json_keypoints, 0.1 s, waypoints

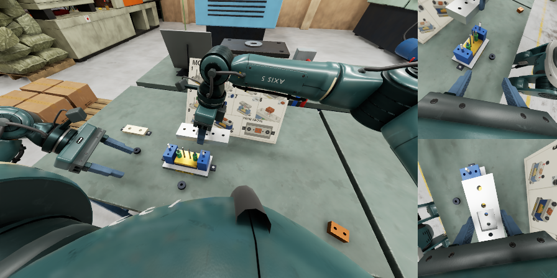R 402 102 1015, 0 17 -99, 100 -1 -1, 56. L 261 298 999, 18 -68 -71, -97 -25 1, 68. Base. Head 13 48. Camera 106 17 1335, 65 15 -75, 22 -98 0
{"right": {"points": [402.8, 81.1, 1133.7, 364.3, 102.0, 1015.7, 440.2, 101.5, 1015.3]}, "left": {"points": [239.6, 379.7, 1084.3, 218.2, 286.5, 999.5, 303.2, 308.9, 999.1]}, "base": [0.0, 0.0, 0.000], "head": [0.221, 0.846]}

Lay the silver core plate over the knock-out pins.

{"right": {"points": [378.2, 131.2, 1112.4, 343.7, 153.2, 994.8, 409.7, 153.0, 994.0]}, "left": {"points": [240.2, 379.3, 1084.6, 218.5, 286.3, 999.6, 303.6, 308.5, 999.1]}, "base": [0.2, -0.4, 0.001], "head": [0.211, 0.845]}
